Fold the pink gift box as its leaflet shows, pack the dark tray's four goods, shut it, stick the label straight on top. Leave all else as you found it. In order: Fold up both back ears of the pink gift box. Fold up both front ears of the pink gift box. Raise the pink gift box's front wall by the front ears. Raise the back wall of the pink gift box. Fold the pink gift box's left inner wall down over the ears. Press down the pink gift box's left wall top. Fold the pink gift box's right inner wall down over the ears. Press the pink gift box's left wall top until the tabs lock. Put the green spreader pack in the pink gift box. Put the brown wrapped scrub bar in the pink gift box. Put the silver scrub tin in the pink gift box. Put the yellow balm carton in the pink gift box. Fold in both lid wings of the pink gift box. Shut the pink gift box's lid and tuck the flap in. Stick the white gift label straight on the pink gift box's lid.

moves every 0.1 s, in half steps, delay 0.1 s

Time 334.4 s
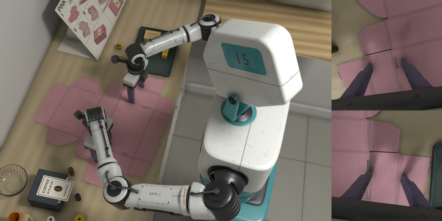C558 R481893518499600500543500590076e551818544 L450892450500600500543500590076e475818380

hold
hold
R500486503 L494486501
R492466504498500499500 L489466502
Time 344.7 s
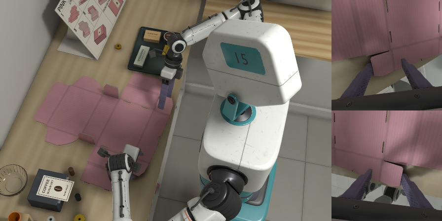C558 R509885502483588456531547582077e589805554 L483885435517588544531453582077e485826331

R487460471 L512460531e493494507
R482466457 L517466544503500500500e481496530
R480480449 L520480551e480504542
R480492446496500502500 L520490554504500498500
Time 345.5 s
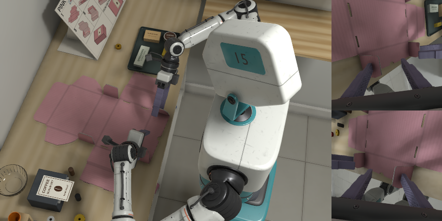C558 R502876484478577441527563573077e584809554 L491876453523577559527436572076e483829339

R489532475477500508500 L508530526523500492500
R493528485486502505500 L506526516515500496500
L503514507
R502494504504500498500 L499494494493500503500
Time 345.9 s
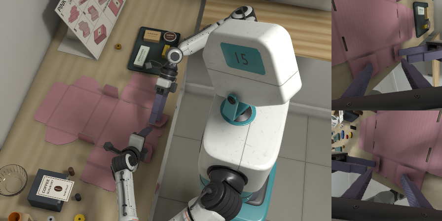C558 R500882477473565429523576560076e585815552 L493882460527564572523423560076e489837337

R506478512515498493500 L496476482477500508500
R508470520523500492500 L489468470467500511500
R510478524527500490500e490472507 L484478464465500514500
R510488527527500490500 L477478456466500513500
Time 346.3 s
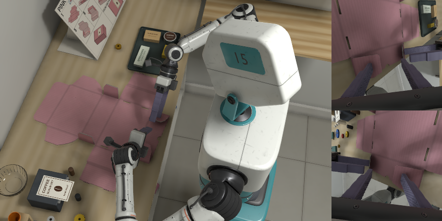C558 R501878480476572436525569568077e584812553 L492877456524575561527434570076e484831340

R509494531524500490500 L467460447469500512500
R511486540524500490500 L464452447472500515469
R507464549523500492500 L470460456475498521500
R507454552523500492469 L478478472481494530500
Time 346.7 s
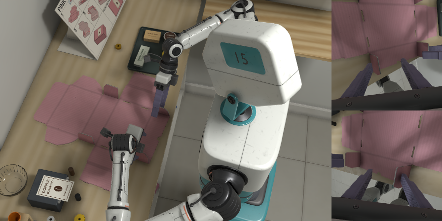C558 R503875487482585451530552580077e582808554 L485870445514590542532456584076e477821343

R512458548523500492500 L488494489488492541500e485476521
R514474532526502494500 L494504498493492547500
R515498513532502501500 L496508502497492549500
R517514497534502505500 L498510506497492549500
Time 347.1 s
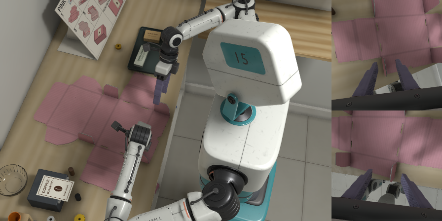C558 R506867497485595472533532589062e580804555 L482868441480593531538478590045e474816350

R519522487535504506500 L500512507497492549500
R519524484537504507500 L498512506497492549500
R519524484535504506500 L498510506497492549500
R514518488526504504500 L499506504497494538500e510516569
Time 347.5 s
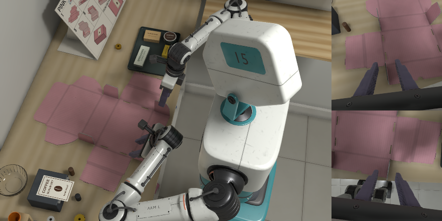C558 R509871495481598496534511593046e573808553 L482870443449582527538493592045e474820362

R506508495513502502500e470510491 L500502503499496519500
hold
hold
L500502500
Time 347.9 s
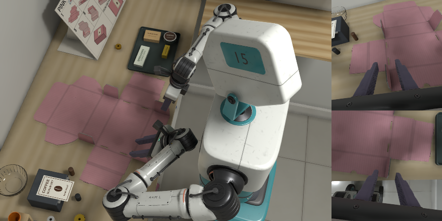C558 R511873494479597508536500593046e566811551 L482871443435572525535500594045e475822371

hold
R500504500500500500489 L499502502
R494520501 L490510503
R489538502500500500469 L479520505
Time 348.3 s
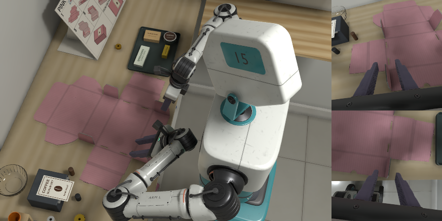C558 R511873494479597508536500593046e566811551 L482871443435572524535500594045e475822371

R489542502 L474526506
R492534501 L474524508500502500495
R494522501 L480520508
R497510500 L486516505
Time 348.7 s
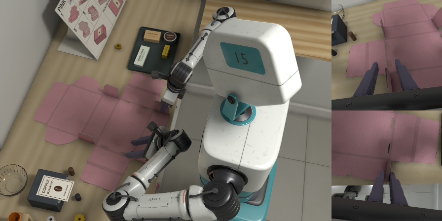C558 R509881494479597508536500593015e566815550 L477876445435572525536501593045e475822368

L492508504
hold
R500500500
R500500500500500500485 L500500500
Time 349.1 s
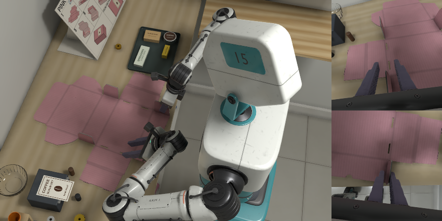C558 R509883494479597508536500593015e566815550 L474878446435572525536500593040e475822368

hold
hold
hold
R499500502500500497500 L500500500500500500476
R495496504495500486500
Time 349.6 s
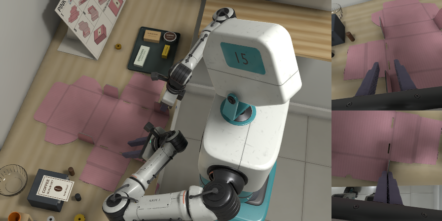C558 R509883494479597508536500593002e566815550 L474878446435572525536500593040e475822368

R489492505492500474500 L499502502
R486490505488500469500 L496504502
R486490505486502468500
R486492505488502469500 L497502500
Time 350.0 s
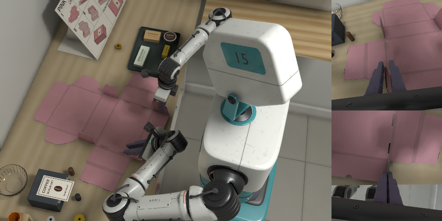C558 R506881495498600501536500593002e559814548 L474879446435572525536500593016e475823368

R486494505488500469500 L497502500
R486494505489500467500 L497504500
R486494505489500467500
R485496507488500469500 L497502500
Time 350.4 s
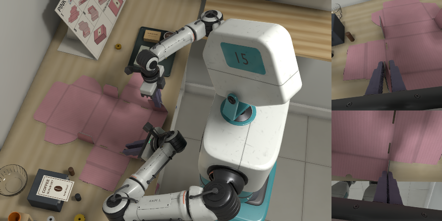C558 R503879496522597492536500593002e549815544 L474879446435572525536500593016e475823367

R484498506488500469500e449500471 L497502500
R484500506488500469500e446494469 L497504500
R485498507489500470500e449490468 L497504500
R492500504493500483500e470492481 L499502502
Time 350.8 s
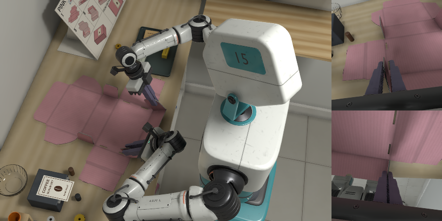C558 R500878497545587483535500594002e537814537 L473880446435572525536500593016e475823367

Re489494495
R500500500
L500500500500500500484
hold
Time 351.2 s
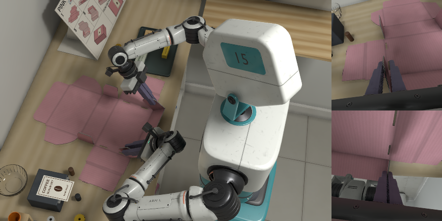C558 R499878498549585481535500593002e536813537 L473880446435572525536500593016e475823367

hold
hold
R503502500500500497500 L501500498500500497500
R515502493497500488500e492498494 L516502492495500489500e497494498
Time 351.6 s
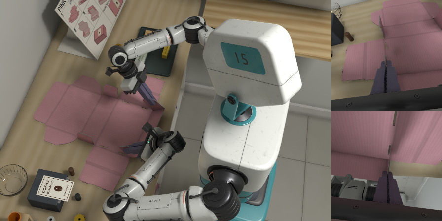C558 R499878498549585481536500593002e536813536 L473880446435572525536500593002e475823367

R529502487492500480500e487496491 L531504485492500480500e497494498
R536502484490500476500e487496491 L537506483492500477500e497496493
R537502483492500474500e488498489 L538506481490500476500
R538504481492500474500e485500487 L538506481490500476500
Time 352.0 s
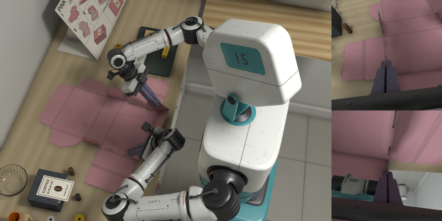C558 R504878495559578477536501593002e534812535 L479881444444580521536500593002e475822366

R537504483490500476500e487500488 L538508481492500477500
R524504490494500484500 L524504488495500486500
R511502495497500493538
hold
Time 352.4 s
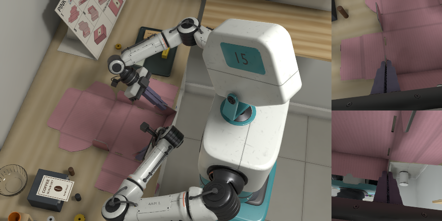C558 R511878492570566473536501593002e532812533 L486882440457589517536500593002e475822365

hold
R502502501
hold
hold
